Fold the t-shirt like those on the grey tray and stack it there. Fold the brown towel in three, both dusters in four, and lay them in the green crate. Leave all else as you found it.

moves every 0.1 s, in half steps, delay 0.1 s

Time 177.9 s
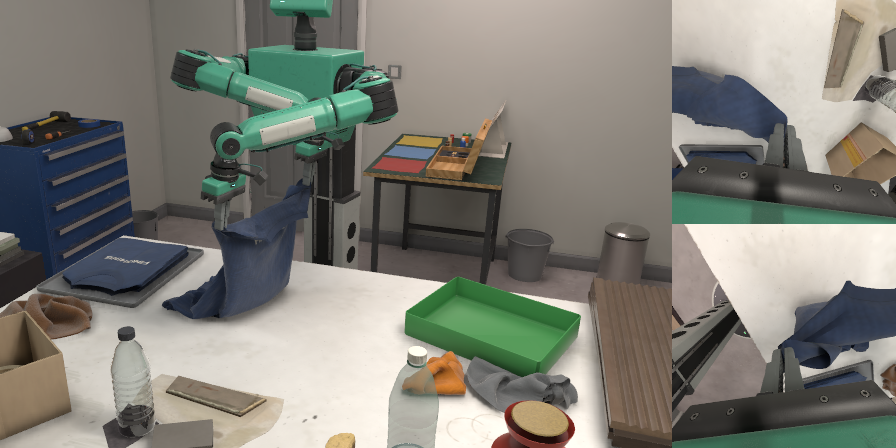C521 R482636693488599507453500412004e399557700 L433637600487599507453500412003e525564631

Re493520504 Le496522501
Re494518505 Le496522501
Re494518505 Le495522503
Re494522507 Le495524503
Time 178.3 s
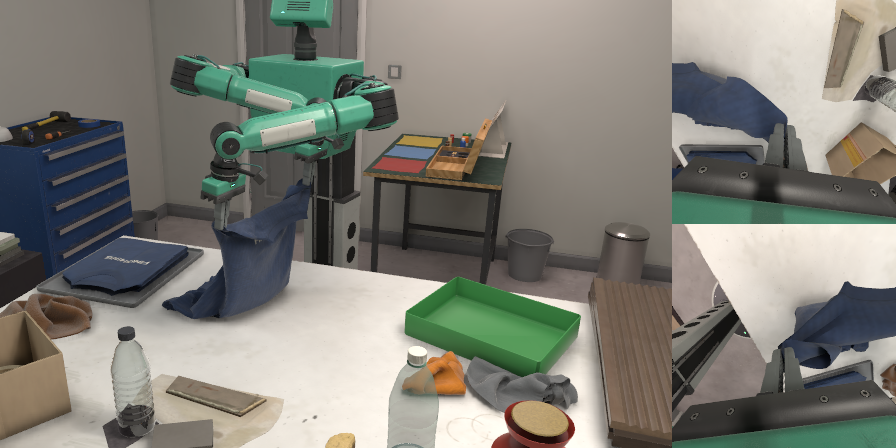C521 R482636693488599507453500412004e398560701 L433637600487599507453500412003e526568632

Re494524507 L501498504e495526503
Re494524507 Le495528503
Re494526507 Le495528503
Re494526507 Le493528502
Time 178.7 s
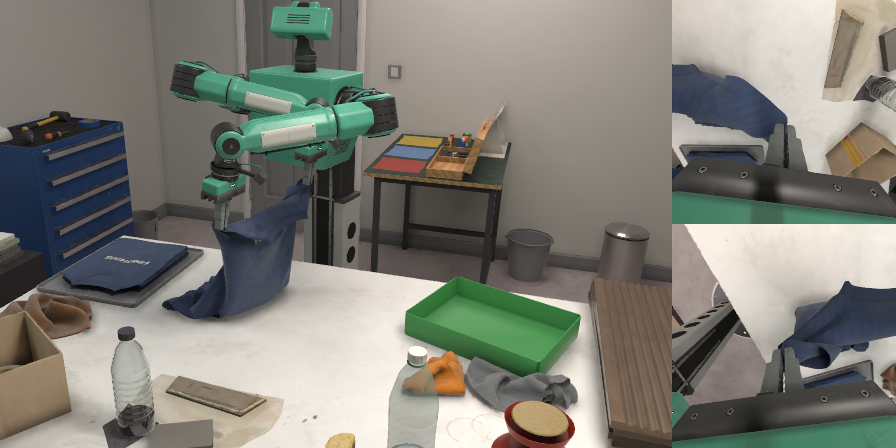C521 R482636693488599507453500412004e397565702 L433637600487599507453500412003e526574633

Re494526507 Le493528502
Re496524507 Le493528502
Re496524507 Le493528504
Re496526507 Le493528504
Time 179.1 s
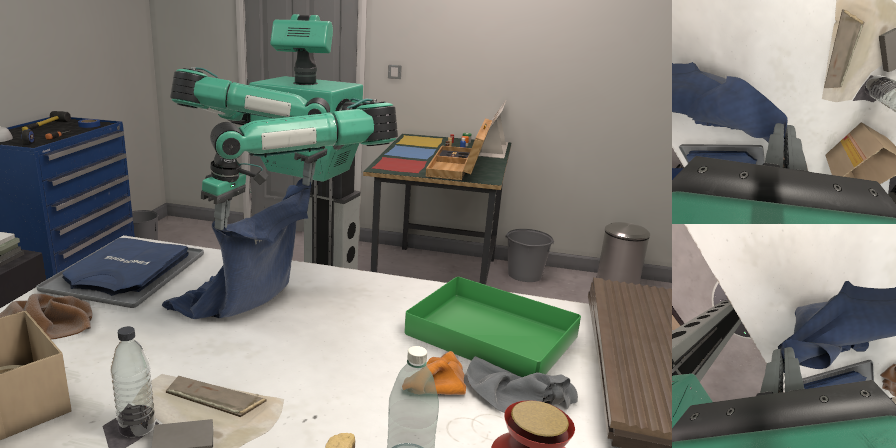C521 R482636693488599507453500412004e397570704 L433637600487599507453500411003e526579633

Re496526505 Le491526503
Re496522505 Le491522502
Re497518503 Le493520502
Re497516503 Le493518502
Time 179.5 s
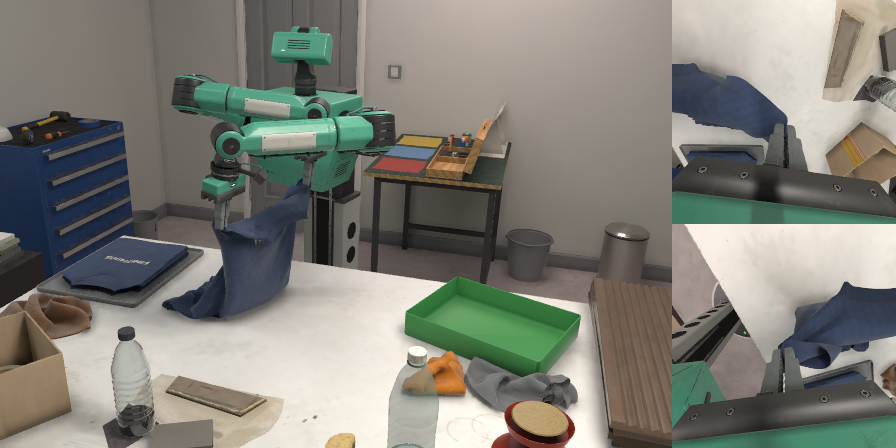C521 R482636693488599507453500412004e397574705 L433637600487599507454500411003e526584634

R501500502e497516503 L501500504e493516502
Re499514502 Le493514502
Re498512501 Le491514502
R499500504
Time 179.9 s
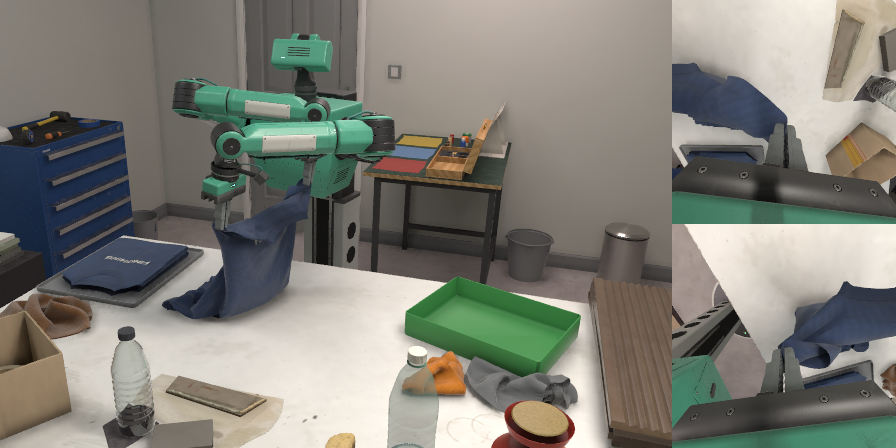C521 R482636693488599507453500412004e397577706 L433637600487599507453500411003e526586635

Re496508501 Le492508500
hold
hold
hold
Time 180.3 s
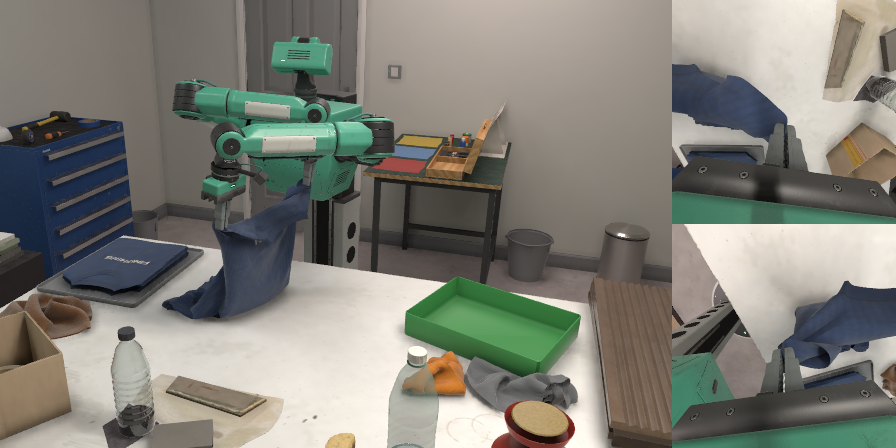C521 R482636693488599507453500412004e397577706 L433637600487599507453500411003e525587635

hold
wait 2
R496500505 L494498505
R494498507 L489498507500502500500 B500502502
R489498509 L484498512 B501503504
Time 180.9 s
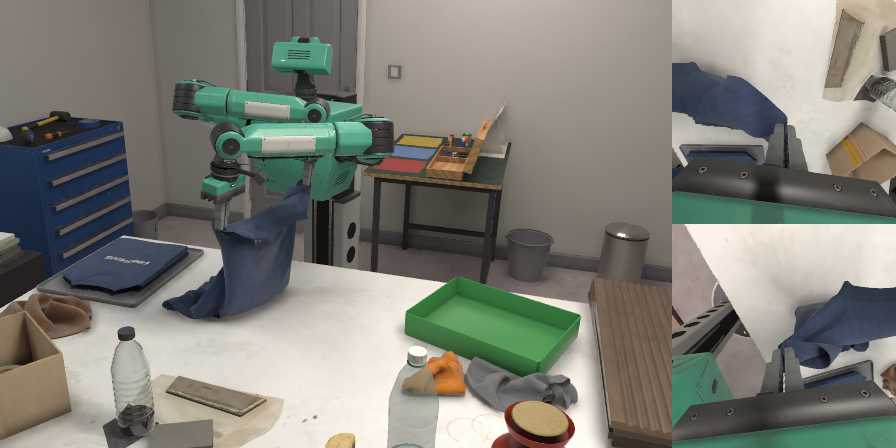C521 R481636693488599507453500412004e397577706 L433637600487599507453500412003e525587635

R486498511500502500500 L479498515500502500500 B501505506
R482500511500504500500 L472498517498502499500 B501506508
R477500514500504500500 L465498521498504499500 B501508509
R474498517500504500500 L460498523499504502500 B502509510
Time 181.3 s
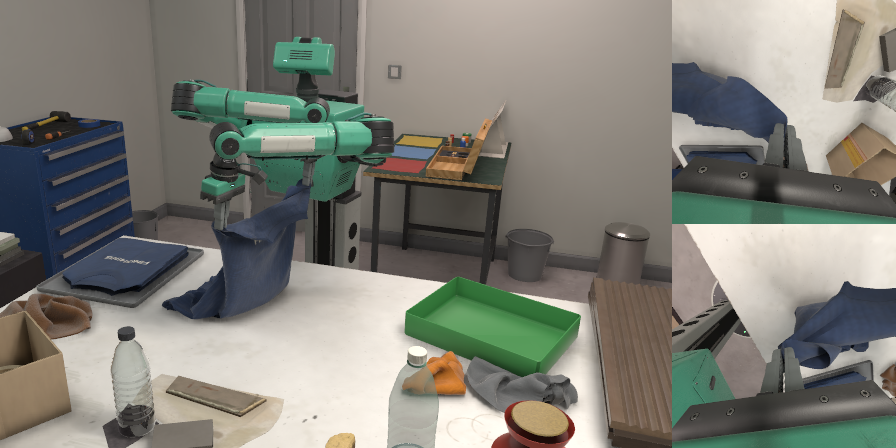C521 R481636693488599507453500412004e396577703 L433637600488599506453500412003e525586634

R470498518500506500500 L453498525500504500500 B502510512
R468498517500506500500 L450498527500506500500 B502511514
R463498520500506500500 L445498531500506500500 B502512515
R461498524500506500500 L442498533499506502500 B502513516
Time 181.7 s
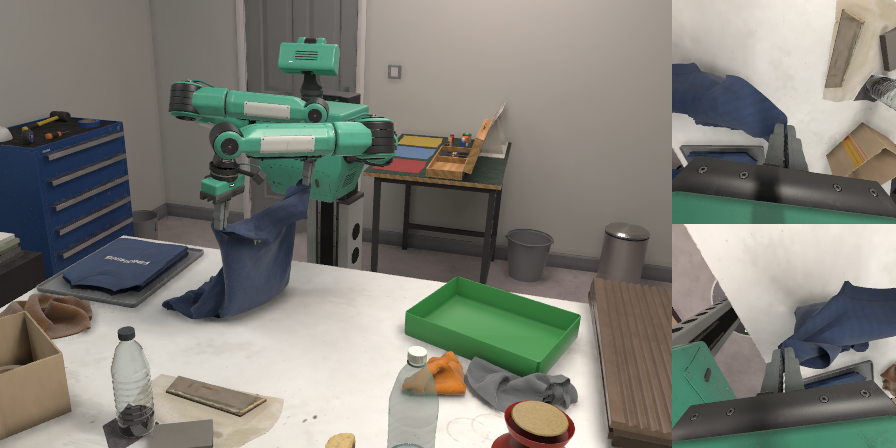C521 R481636693488599506453500412004e395577699 L433637600488599507453500412003e525587633

R459498525502506501500 L437498535499506502500 B502514517
R457498525502506501500 L435498537500508500500 B502515517
R455498524500508500500 L433498536500508500500 B503515518
R453500525500508500500 L428498539500506500500 B503516519
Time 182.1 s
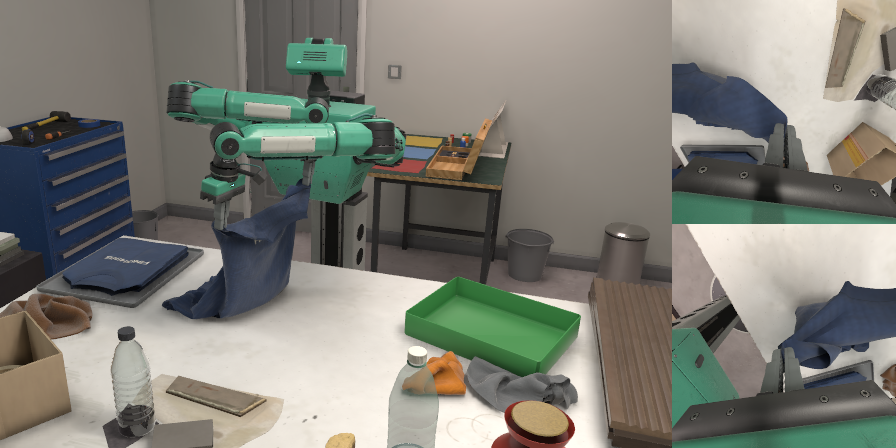C521 R481636693488599507453500412004e395576694 L433637601488599507453500412003e525587633

R453500525500508500500 L428498539498506501500 B503516519
R455498526500508500500 L430498539498508501500e430498519 B503516519
R456498529500508500500 L430496539500508500500 B503516520
R455498526502508501500 L430498539500508500500 B502516520
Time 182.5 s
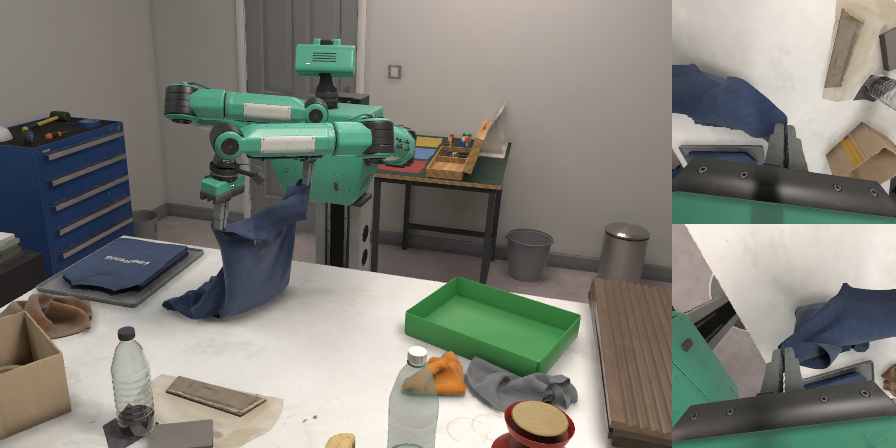C521 R481636693488599507453500412004e395577688 L432637600488599506453500412003e525587635

R455498524502506501500 L430500538499508502500 B502516519
R457498525500506500500 L433498536499508502500 B503515518
R460498523499508502500 L435498535500506500500 B503515517
R460500521499508502500 L438498534500506500500 B502514517
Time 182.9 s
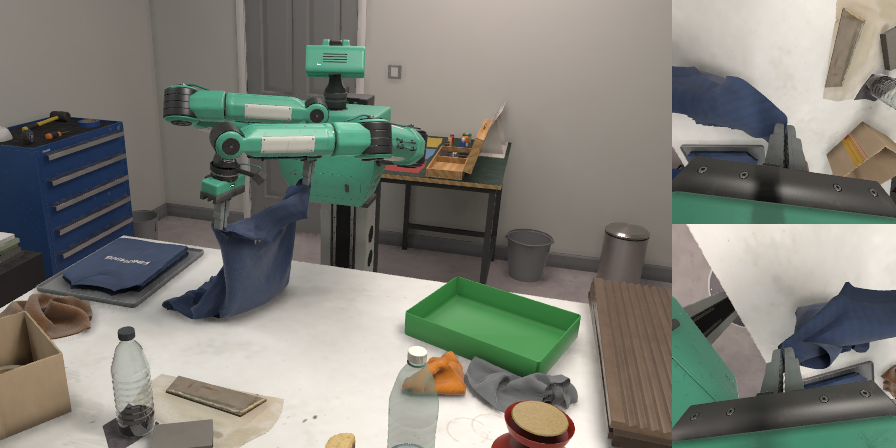C521 R481636693488599507453500412004e395577684 L432637600487599507453500412003e524588637

R462500522500506500500 L442498533498506499500 B502513516
R466498521500506500500 L449496531498506501500 B502512515
R469498520 L452498529499506502500 B502512514
R472498517502504501500e466502521 L457500525500504500500 B502511513
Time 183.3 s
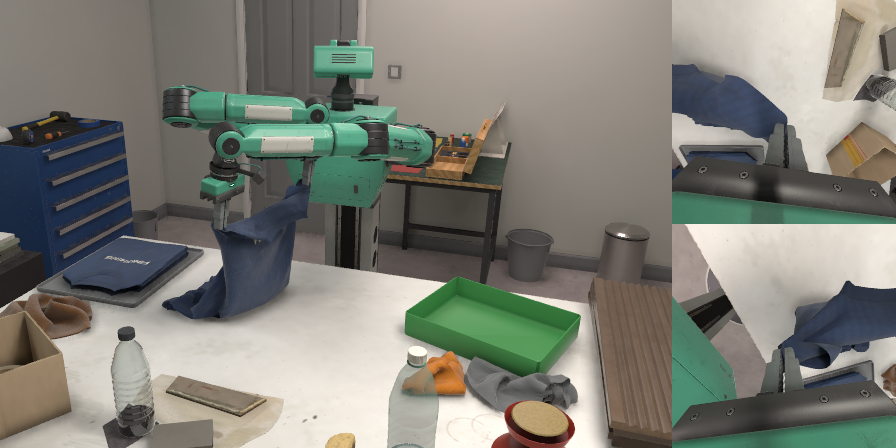C521 R481636694488599506454500411004e396578681 L433637601487599506453500412003e522590641

R477498514502504501500 L463498520500504500500 B502509511
R480498513500504500500 L467498519500504500500 B501507509
R482498511500504500500 L473500519 B501506507
R486498511 L481498515498502499500 B501505506
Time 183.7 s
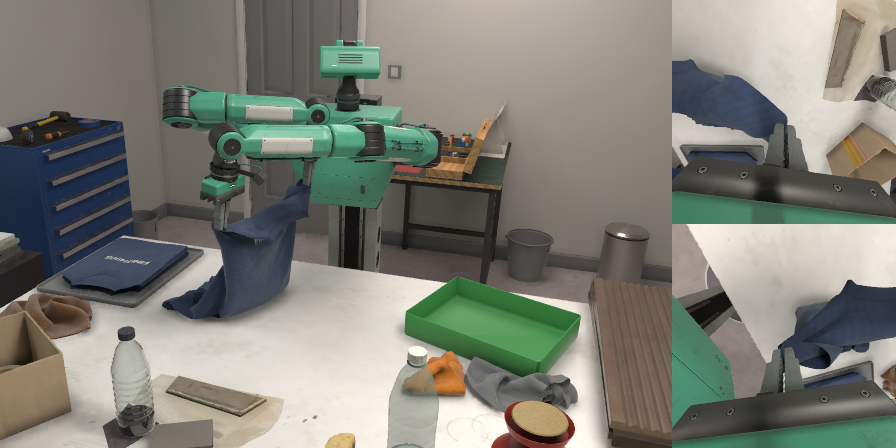C521 R481636693488599507453501412004e396578680 L432637601488599507454500411003e520591644

R494498507 L489498509 B501504505
R499498504500502500500 L494498507
hold
hold
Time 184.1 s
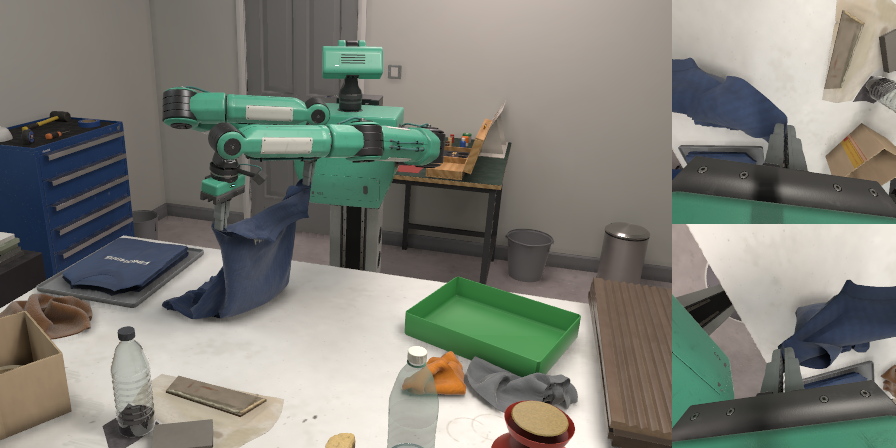C521 R481636693488599507453501412004e396578679 L433637600488599506454500411003e519592646

hold
hold
hold
hold
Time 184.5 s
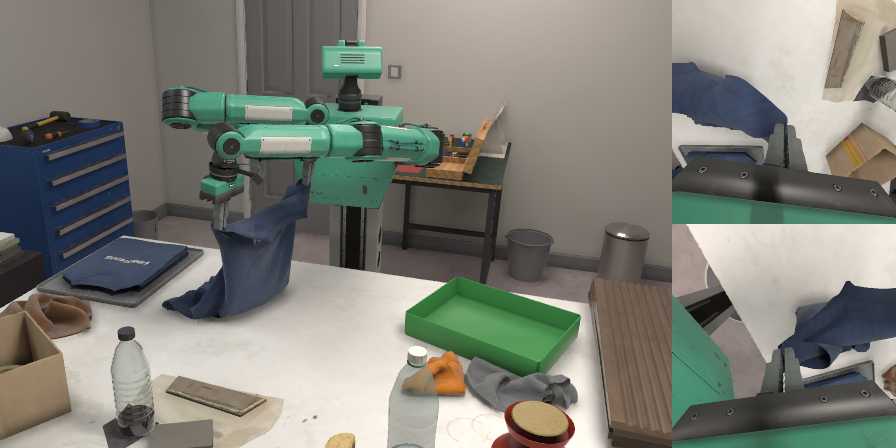C521 R481636693488599507453501412004e396578679 L432637600488599506454500411003e519592646

R504500501 L505500504
R509506498 L510504501
R516512496 L518512497
R524522490498500499500 L526522489498500499500
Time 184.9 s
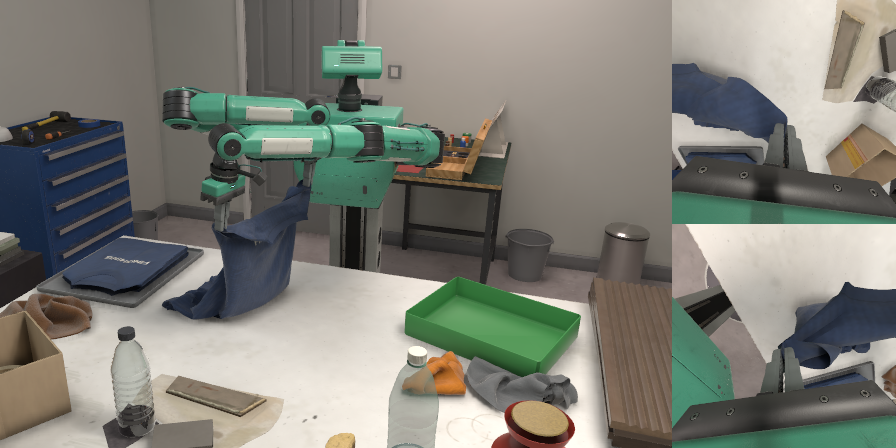C521 R483638692489599507453501412004e397579678 L434640600488599506454499411003e521592644

R532530484499500498500 L534528485499500498500
R539536480499500498500 L541534483
R544542480499500498500 L544540480499500498500
R546544478497500497500 L548544479
